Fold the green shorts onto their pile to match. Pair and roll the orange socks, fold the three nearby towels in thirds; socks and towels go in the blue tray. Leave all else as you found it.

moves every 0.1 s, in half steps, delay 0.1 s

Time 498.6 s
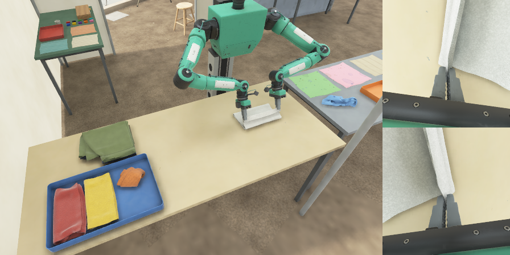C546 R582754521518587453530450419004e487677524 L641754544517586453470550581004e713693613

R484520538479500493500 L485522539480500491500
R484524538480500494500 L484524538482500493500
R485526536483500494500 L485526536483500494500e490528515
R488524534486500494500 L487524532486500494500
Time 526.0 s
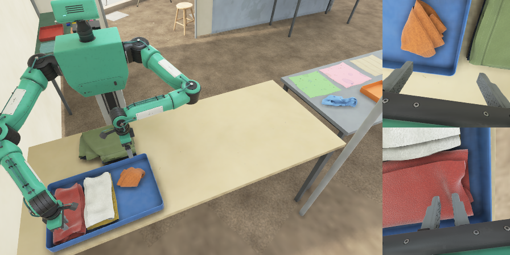C546 R356755356500600500535500406020e294679422 L417726441500600500465500593110e497673489

R504538507
R504530504
R501522504
R500514503
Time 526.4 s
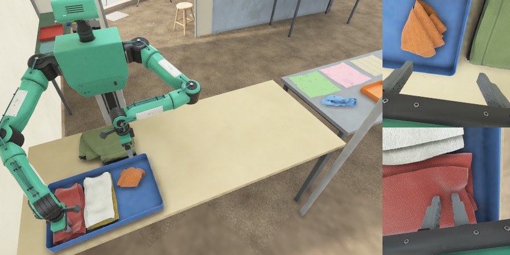C546 R357763356500600500535500407020e297682423 L417726441500600500465500593110e497673489

R500506500
R500504500500500500510
R501502499
R503502494500500500517
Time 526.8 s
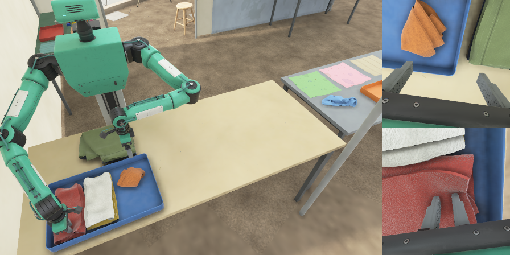C546 R357764356500600500536500407029e298683423 L417726441500600500465500593110e497673489

R504502493
R504502493500500500510
R503502494
R501502496
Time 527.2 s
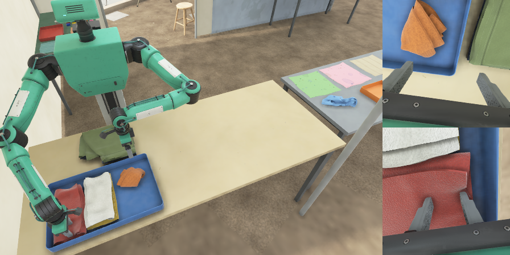C546 R358764354500600500536500407047e300683423 L417726441500600500465500593110e497673489

R501502496
R501502496
hold
hold
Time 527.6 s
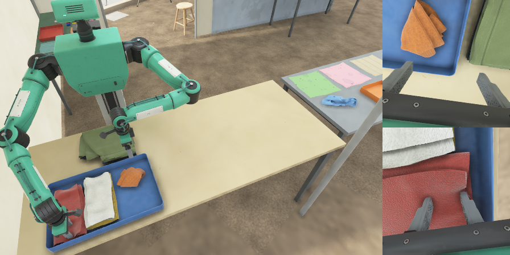C546 R358764353500600500535500407047e302683423 L417726441500600500465500593110e497673489

hold
R499484504
R497466506
R491458514
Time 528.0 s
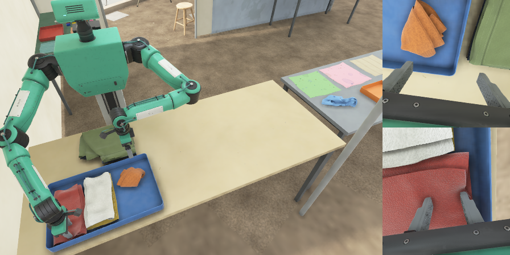C546 R358761353500600500536500407048e300682423 L417726440500600500465500593110e497673489

R485460525500500500493e462478498
R475468546
R466474566500500500495
R459480581
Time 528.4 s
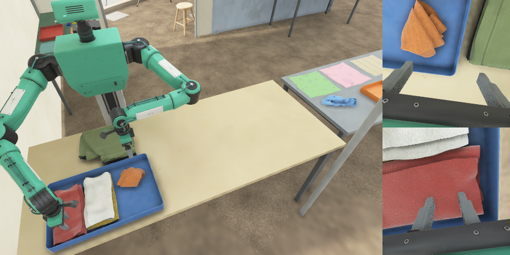C546 R352754364500600500536500407036e286678424 L417726441500600500465500593110e497673489

R457486588
R456494590500500500500e422492525
R459502587e433494526
R459510590e436498528
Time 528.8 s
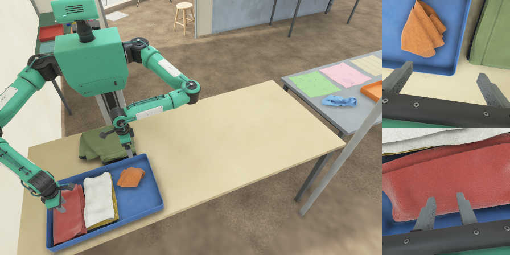C546 R345753381500600499536499407036e268676430 L417726441500600500465500593110e497673489

R460514588
R468512573
R478508552
R490504527
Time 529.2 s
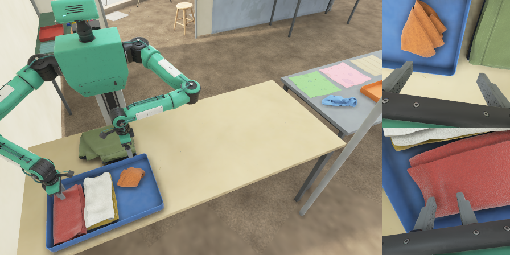C546 R338756396500600499535499406036e257676436 L417726441500600500465500593110e497673489

hold
R501498501
hold
R500500503500500500506
R504512499
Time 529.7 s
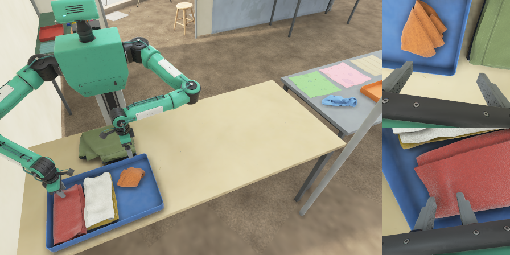C546 R337756397500600500536500407036e256676436 L417726440500600500465500593110e497673489

R509526495
R510532496
R506528497
R501518501
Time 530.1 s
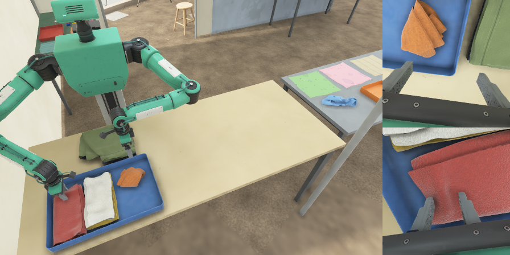C546 R339762396500600500536500407042e259679435 L417726440500600500465500593110e497673489

R500512503
hold
R500504506500500500507
R498502507
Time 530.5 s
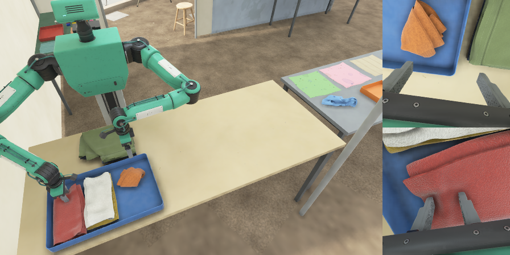C546 R339764396500600500535500406044e259680436 L417726441500600500465500594110e497673489

R497502508500500500506
R497502508
R497500508500500500508
R497500508
